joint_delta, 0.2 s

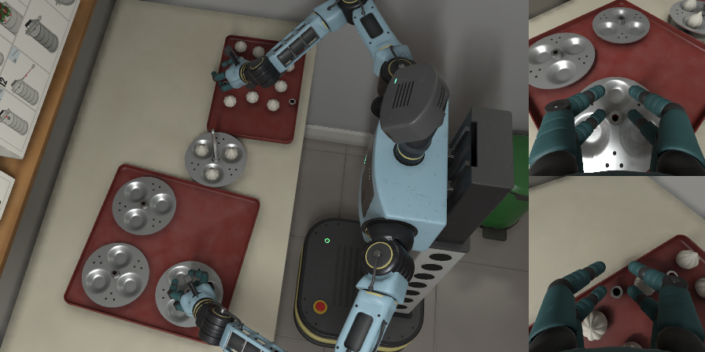R joints 86 70 -110 112 -150 66 7, 541 -388 806, 60 -38 -71, -54 -84 0, 28, tips 19 -22 131, 19 22 131, -19 22 131, -19 -22 131. L joints 58 78 -78 104 -67 32 -135, 523 266 817, 48 -57 -67, -77 -64 0, 29, tips 19 22 131, 19 -23 131, -19 -23 131, -19 23 131. Torso joints 609. Base. Camera 305 699 2390, 4 -44 -90, -99 -14 3

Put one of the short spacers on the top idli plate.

R467463485461473499560491t500505500i500496500m500497500r500504500 L500500500500500499500499t500500500i500500500m500501500r500500500 B500500500
